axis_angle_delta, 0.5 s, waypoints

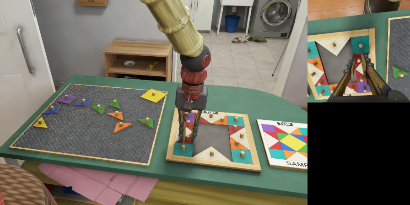R 521 -375 890, 0 0 -100, 2 100 0, 20. Camera -114 -405 1430, 82 19 -55, 22 -98 -1

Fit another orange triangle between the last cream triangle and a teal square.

position: 0.1 0.2 1.4; rotation: -0.10 0.25 -0.96 0.5; gripper: 2.6
